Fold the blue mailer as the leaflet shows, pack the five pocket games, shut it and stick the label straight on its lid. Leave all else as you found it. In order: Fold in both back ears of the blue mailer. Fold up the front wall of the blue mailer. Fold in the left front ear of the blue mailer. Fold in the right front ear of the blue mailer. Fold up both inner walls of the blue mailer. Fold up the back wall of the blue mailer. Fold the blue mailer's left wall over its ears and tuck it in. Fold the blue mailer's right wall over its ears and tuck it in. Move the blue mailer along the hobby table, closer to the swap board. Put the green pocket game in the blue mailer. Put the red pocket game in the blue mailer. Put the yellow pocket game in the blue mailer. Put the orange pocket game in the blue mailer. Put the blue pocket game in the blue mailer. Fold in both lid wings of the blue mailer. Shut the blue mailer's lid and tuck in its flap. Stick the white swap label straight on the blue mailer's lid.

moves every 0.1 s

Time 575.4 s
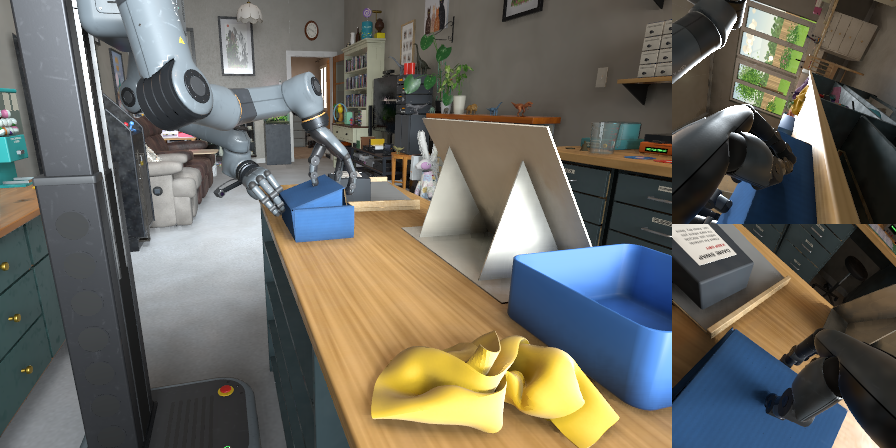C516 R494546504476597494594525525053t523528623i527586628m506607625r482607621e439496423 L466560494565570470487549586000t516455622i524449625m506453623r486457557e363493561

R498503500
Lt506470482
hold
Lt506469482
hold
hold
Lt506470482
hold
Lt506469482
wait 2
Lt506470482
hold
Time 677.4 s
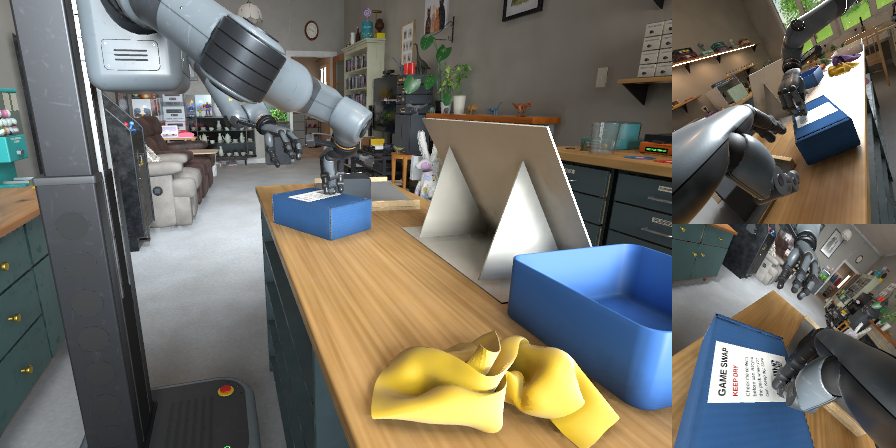C516 R498551506496599517476483595000t515548621i524550624m506551624r487552621e472486399 L461540557516591461426537556060t518472622i529396624m506395625r487460566e379444617

R490494498
R483494497
R480498498
R481503499
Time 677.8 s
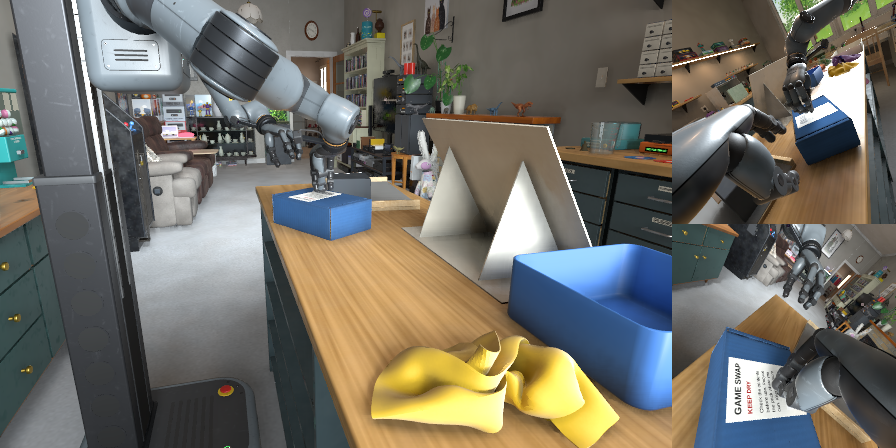C516 R491549506496599517476483595000t515548621i524550624m506551624r487552621e470485396 L461540557516591461426537556060t518472622i529396624m506395625r487460566e379444617

R488507499
R495510500
R499507500
hold
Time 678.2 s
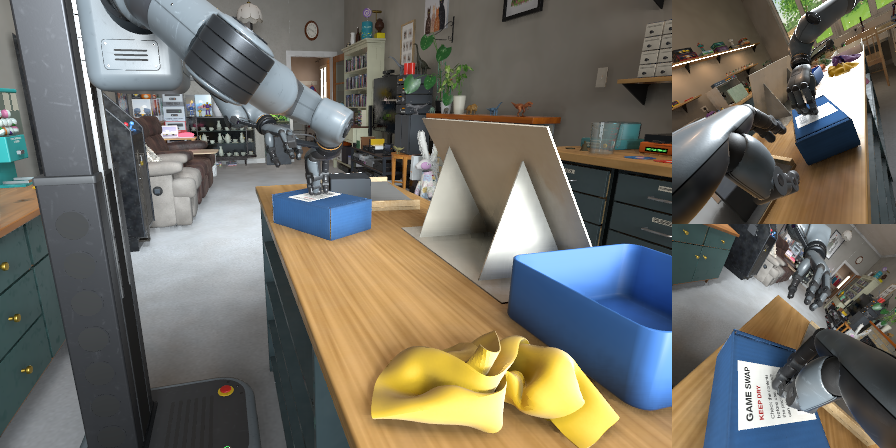C516 R489551506496598517476482595000t515548621i524550624m506550624r487552621e469486395 L461540557516591461426537556060t518472622i529396624m506395625r487460566e379444617

R498501499
R496496499
R490493500
R485493499
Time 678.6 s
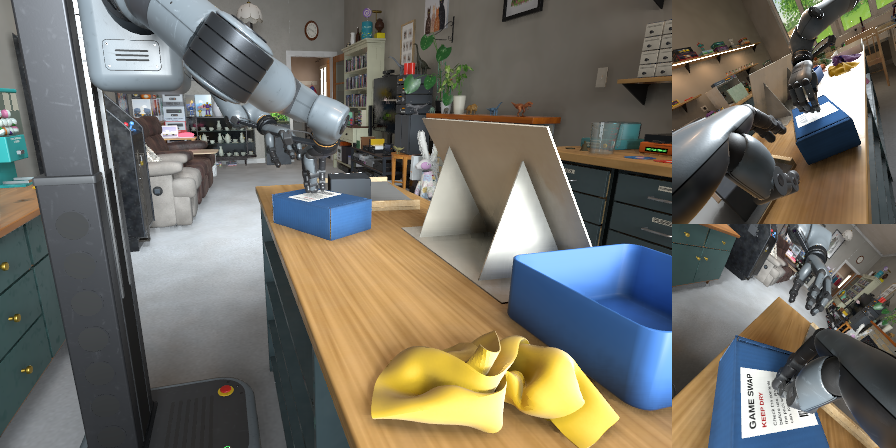C516 R486549506496599517476483595000t515548621i524550624m506551624r487552621e468485394 L461540557516591461426537556060t518472622i529396624m506395625r487460566e379444617

R481499498
R482504498
R489507499
R496509500
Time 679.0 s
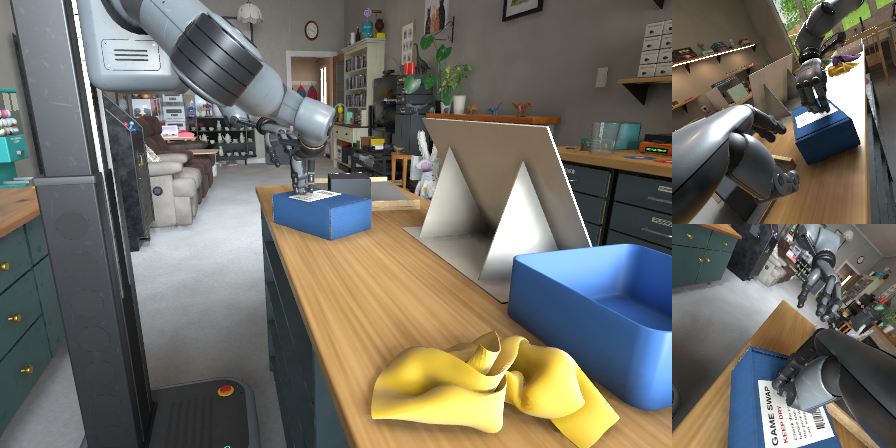C516 R479551505496599517476483595000t515548621i524550624m506551624r487552621e465486392 L461540557516591461426537556060t518472622i529396624m506395625r487460566e379444617

R499507500
hold
R501500499
R502494498
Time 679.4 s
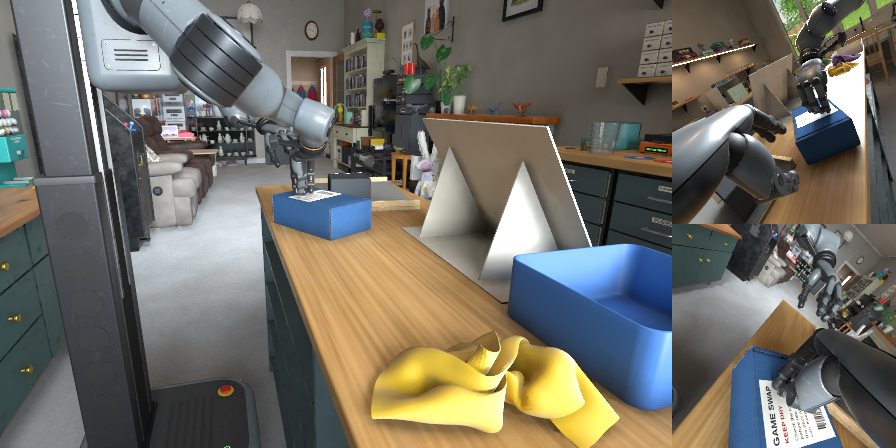C516 R479551505496599517476483595000t515548621i524550624m506551624r487552621e465487392 L461540557516591461426537556060t518472622i529396624m506395625r487460566e379444617

R505486494500501500500
R509480488500504500500
R517479481500508500500
R523481477500511500500
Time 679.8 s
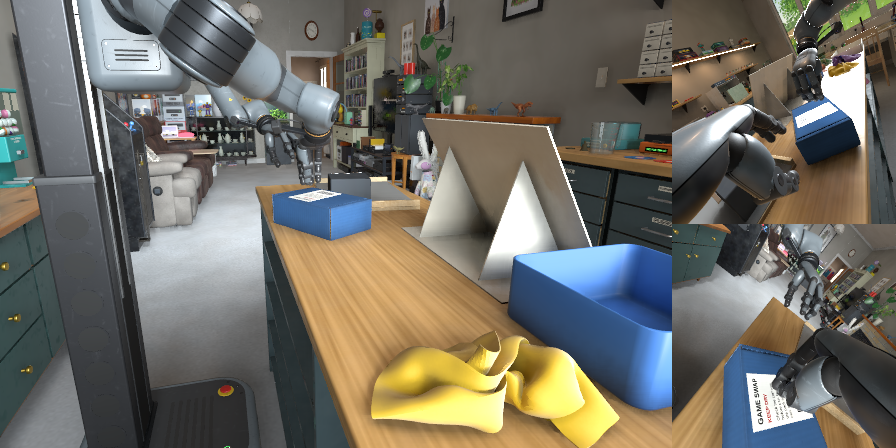C516 R485542498498599517484483597000t515548621i524550624m506551624r487552621e464480387 L461540557516591461426537556060t518472622i529396624m506395625r487460566e379444617

R517488483500508500500
R507496494e500491495
hold
hold
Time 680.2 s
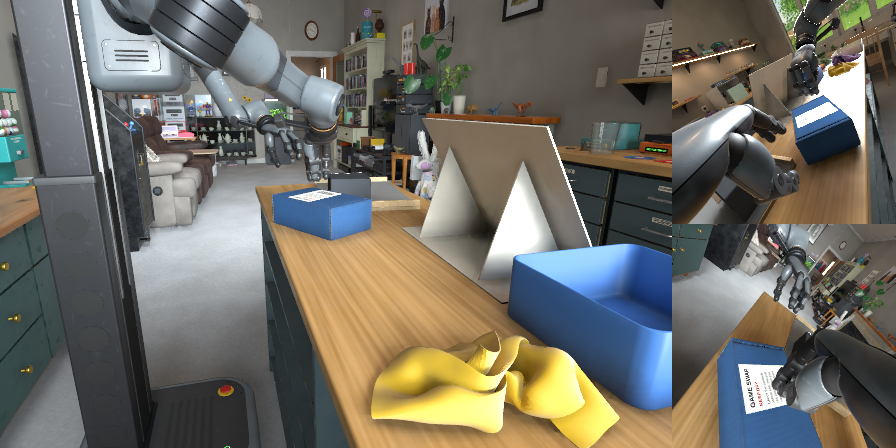C516 R489540496498599517489483598000t515548621i524550624m506551624r487552621e463476384 L461540557516591461426537556060t518472622i529396624m506395625r487460566e379444617

R512492490500504500500t507530482 L500496505t499514502i499505501m500514500
R525483479500508500500t505518492i499490496m500499499r499509503 L499492509t499531502i499508501m500509500
R531480475500509501500t501480505i502522504m500528504r497530505 L498490512t499532502i500501500m500501500
R533482476500509501500t498450504i504545502m500546503r496543502 L498489513t500529498i501493498m500488500
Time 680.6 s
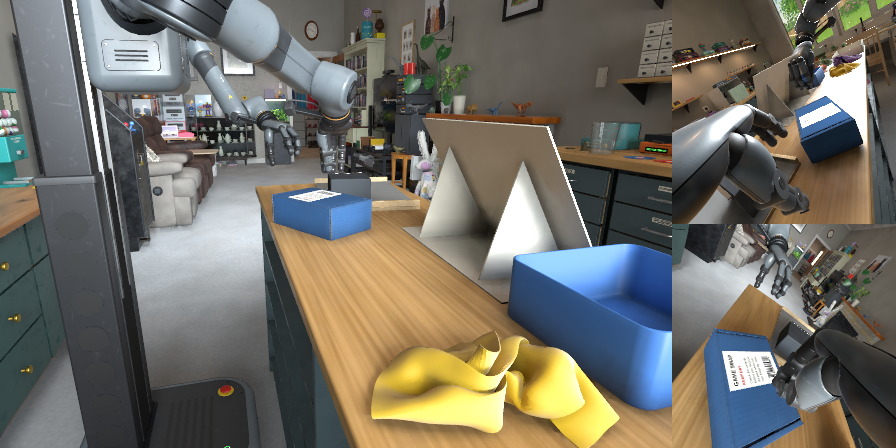C516 R499534487500598517500483598004t515542623i525560627m506565627r485570626e462468380 L460536562516591461426537556084t517501625i528401625m506402625r487460566e378440616

R534484477500509500500t498444502i505548499m500549500r496543497 L499490513t500516497
R534486478500509500500t502455497i503534496m500530497 L499491512
R532490480500508500500i502517496m500515497r499514497 L499493510
R528493484500505500500m500506498 L500494507i500499500
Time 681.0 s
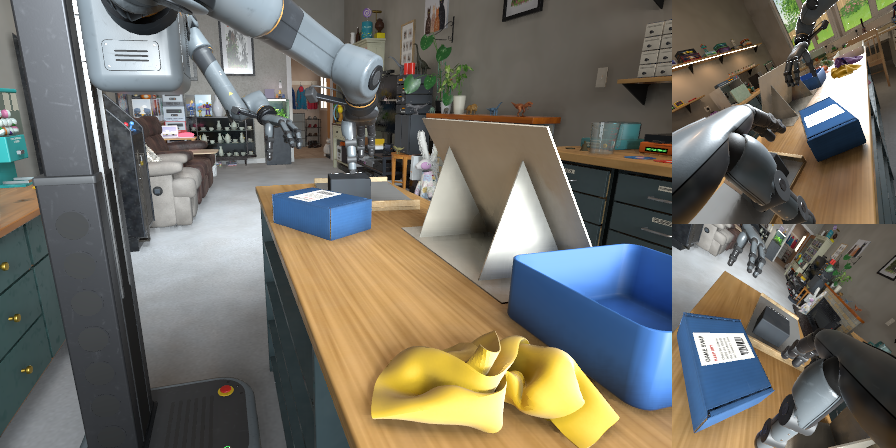C516 R514528478502598518512482598096t517489622i529604624m506605625r482606622e460462378 L460533566516591461426537556096t517513622i529394623m506393625r487460566e378435615

R517496491
R505498497t500499500
hold
L499500500
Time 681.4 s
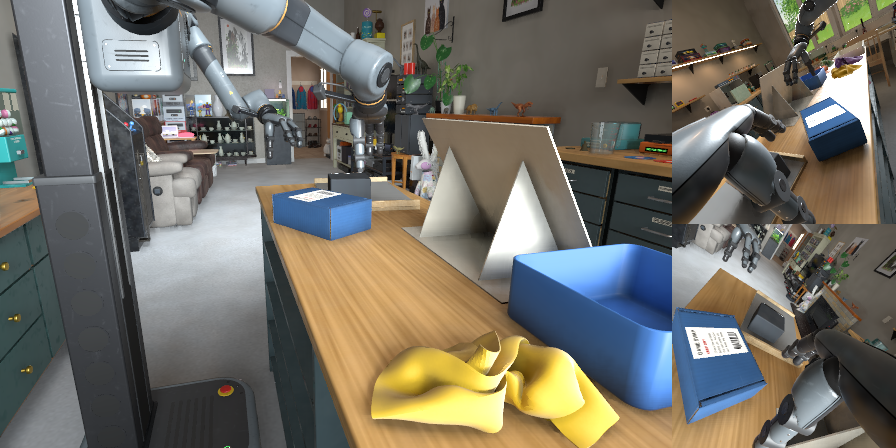C516 R516527477502598517513482598096t517487622i529604624m506607624r482607622e461461378 L460532567516591461426537556096t517513622i529394623m506393625r487460566e377435615

hold
hold
hold
hold
